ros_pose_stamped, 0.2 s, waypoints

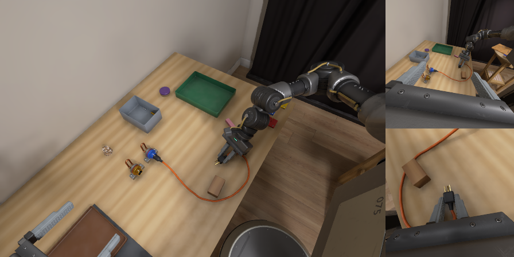R 462 -169 20, 21 58 -79, 94 -35 0, 24. L 539 253 361, 14 -93 -33, -99 -12 -8, 110. Base. Camera 325 172 788, 35 -42 -84, -81 -59 -5
right_pose: {position: {x: 0.4617, y: -0.1691, z: 0.0196}, orientation: {x: -0.776, y: -0.541, z: -0.267, w: 0.187}}
right_gripper: {position: 0.0239}
left_pose: {position: {x: 0.5390, y: 0.2534, z: 0.3615}, orientation: {x: 0.593, y: -0.558, z: 0.457, w: 0.358}}
left_gripper: {position: 0.1100}
base: {forward: 0.0000, left: 0.0000, turn_left: 0.000}

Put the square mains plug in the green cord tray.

right_pose: {position: {x: 0.4618, y: -0.1691, z: 0.0354}, orientation: {x: -0.775, y: -0.541, z: -0.267, w: 0.186}}
right_gripper: {position: 0.0000}
base: {forward: -0.0002, left: 0.0000, turn_left: 0.000}
